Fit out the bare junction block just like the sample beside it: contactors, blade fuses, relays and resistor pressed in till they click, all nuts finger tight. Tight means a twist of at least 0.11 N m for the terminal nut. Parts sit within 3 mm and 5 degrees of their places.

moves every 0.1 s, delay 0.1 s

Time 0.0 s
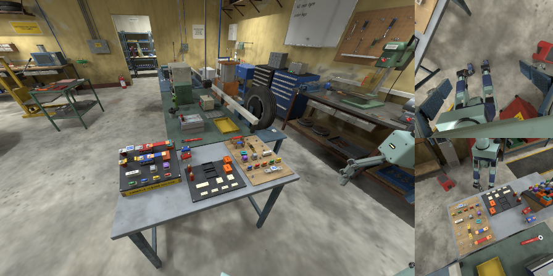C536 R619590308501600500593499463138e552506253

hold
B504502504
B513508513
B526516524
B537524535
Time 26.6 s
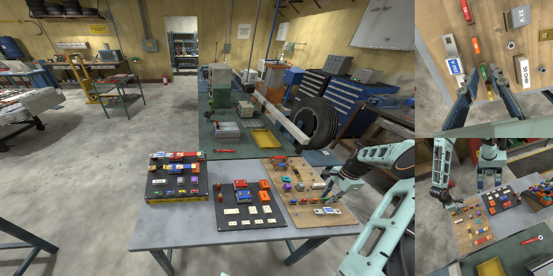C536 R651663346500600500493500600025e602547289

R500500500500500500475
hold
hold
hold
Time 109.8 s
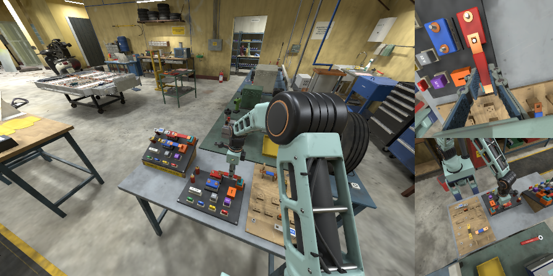C536 R534653374501600500536500593022e541530304

hold
R500501500
hold
hold
R500502500
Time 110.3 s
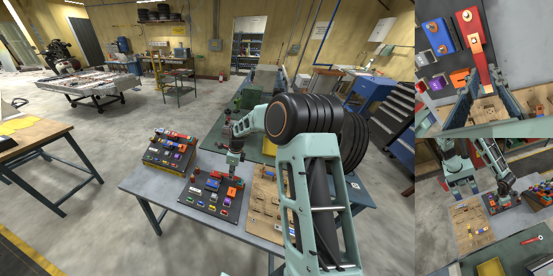C536 R534654374501600500536500593022e541531305

R500505500
R500506500
R500504500
hold
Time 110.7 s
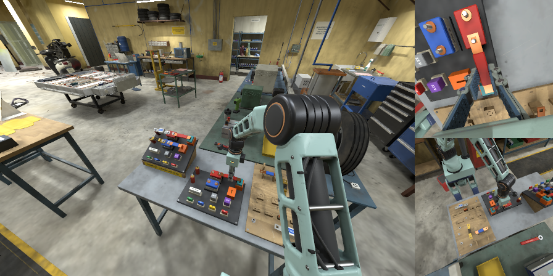C536 R533656374500600500536500593022e541532306

hold
R500501499499500499511
hold
R500501500
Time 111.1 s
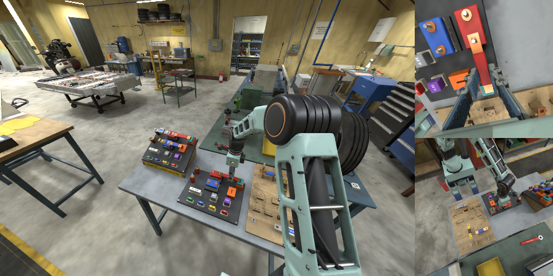C536 R533656374501600499536500593032e541532306

hold
hold
hold
R501488500501500501500
R505477501501500501506
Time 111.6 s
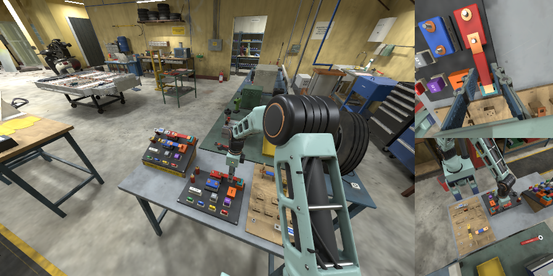C536 R534656374501600499536500593033e541532306

R523477504
R541484507
R552492509
R553497508
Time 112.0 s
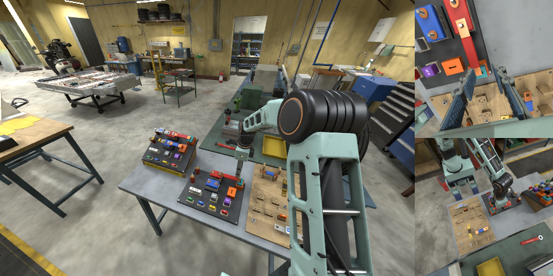C536 R546647376500600500536500593039e546529302

R553501508e520508505
R554501509
R553501509
R554502509
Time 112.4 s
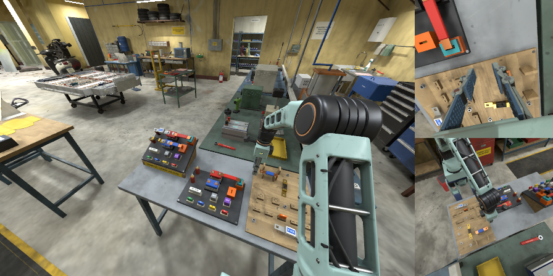C536 R570647380500600500536500593039e556532305

R551506508
R544509507501499500500
R530512505
R515512502
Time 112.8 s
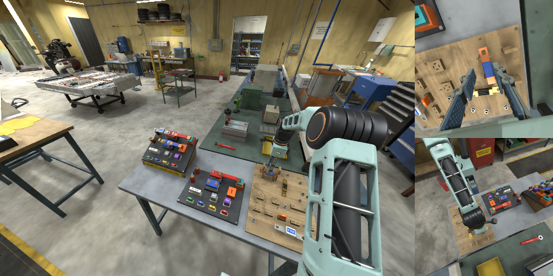C536 R590650383500600500535500594039e566539308

R505508501
hold
hold
hold
R499506500500501499500
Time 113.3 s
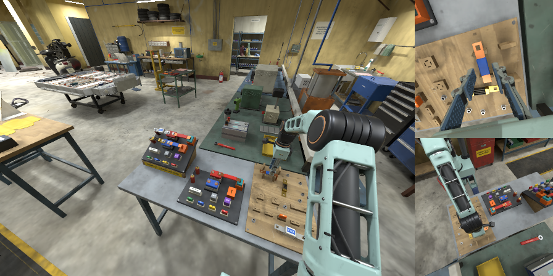C536 R593653383500600500535500594039e569542309

R499513500
R500515500
R501512500
R500507500
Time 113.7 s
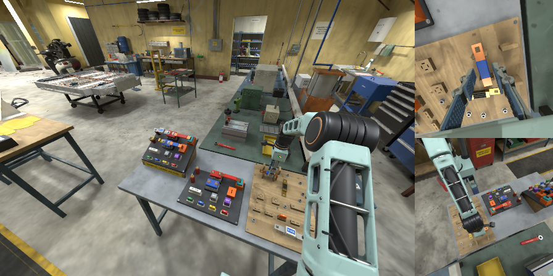C536 R593657383501600500536499593039e569544310

R500503500
hold
hold
R500500500500500500461
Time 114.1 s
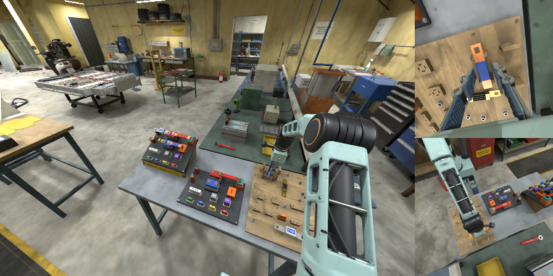C536 R593659383501600500536499593039e569545311

hold
hold
hold
hold
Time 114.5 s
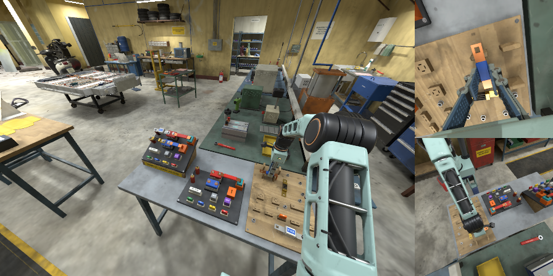C536 R593659383501600500536499593023e569545311

hold
hold
hold
R500488500
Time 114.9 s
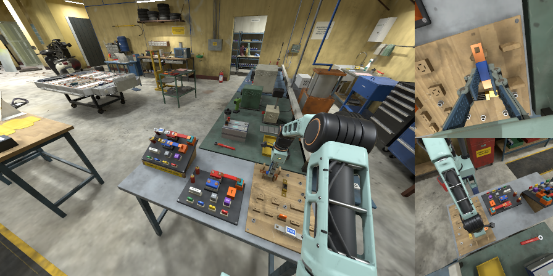C536 R593659383501600500536499593022e569545311

R500473500
R500458500
R499450499
R499445500
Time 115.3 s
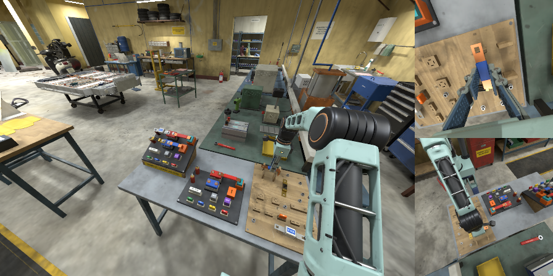C536 R593643383501600501536499593022e567538306

R499444500
R497446499
R492446498
R483449495
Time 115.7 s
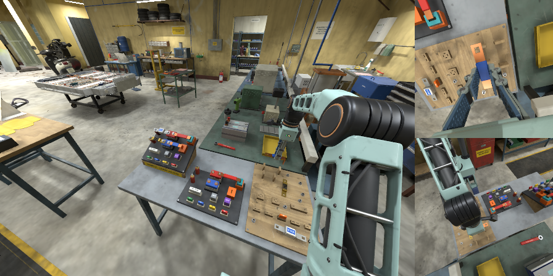C536 R592621383501600501536499593022e566532301

R473456491
R462470487
R453483484
R449493483
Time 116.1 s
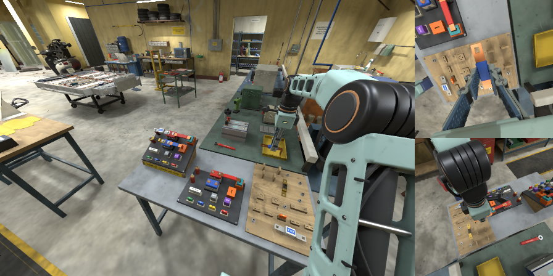C536 R576605377501600501536499593022e557522292

R447498482
R448500482
R448500482
R448501482
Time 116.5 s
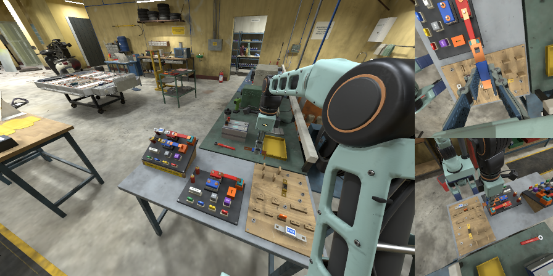C536 R555604370501600501536499593022e550517285

R449505483
R454517485
R460530486
R469541489
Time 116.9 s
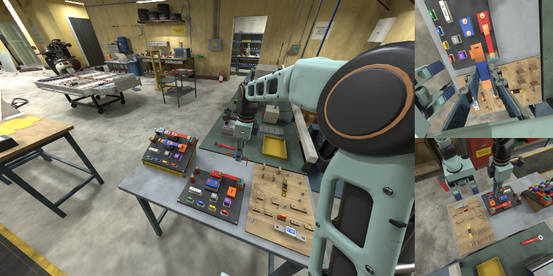C536 R534610363501600501536499593022e544514280

R478547492e491506512
R485551495e492509517
R490553497e495511520
R494551498e497513522
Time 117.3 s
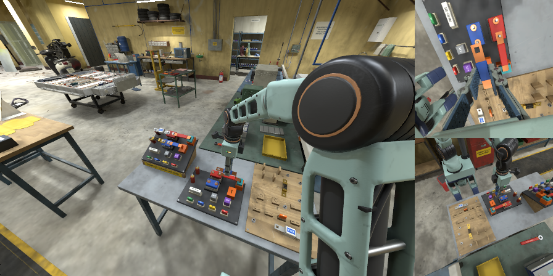C536 R525631360501600500536500593022e540516285

R497546499e497513521
R499534499e498511516
R500522499e499508510
R500511500e499504505
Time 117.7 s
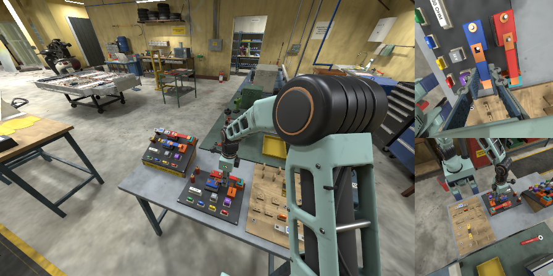C536 R523650360500600500536500593022e539523294

R500504500e499501502
R500502500
hold
hold
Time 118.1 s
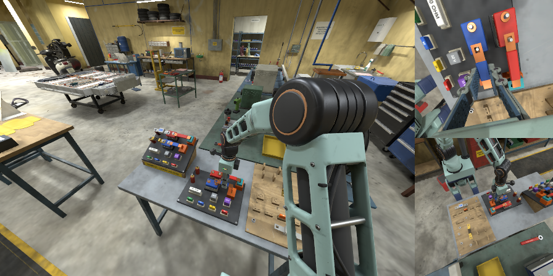C536 R523651360500600501536499593022e538523295

R500499500
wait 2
R500501500
R500502499501500500500
R500503499
R500503500
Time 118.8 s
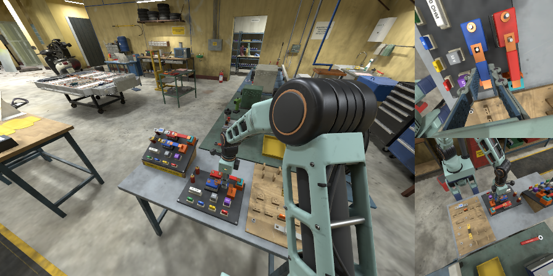C536 R523652360500600501536499593022e538523295

R500505500
R500505500
R500503500
R500501500
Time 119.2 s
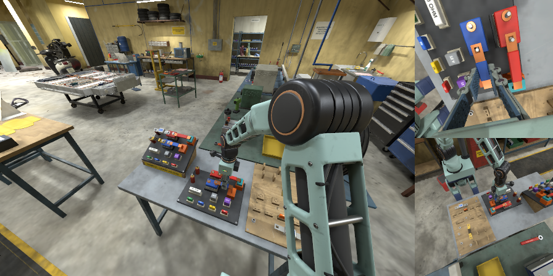C536 R523654360500600501536499593022e538524296

hold
hold
R500502500
R500504500
R500505500
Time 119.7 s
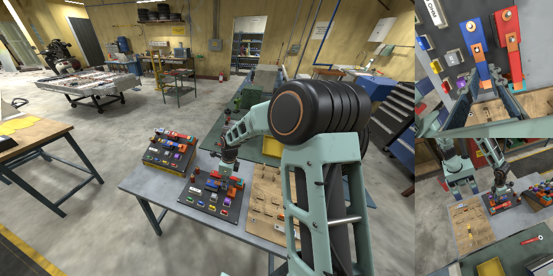C536 R523655360500600501536499593022e538524297

R500504500
hold
R500501500
hold
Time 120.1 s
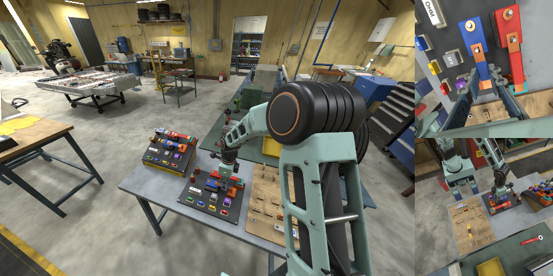C536 R523656360501600501536498593022e538525298

hold
R500501500500500500511
hold
hold
hold
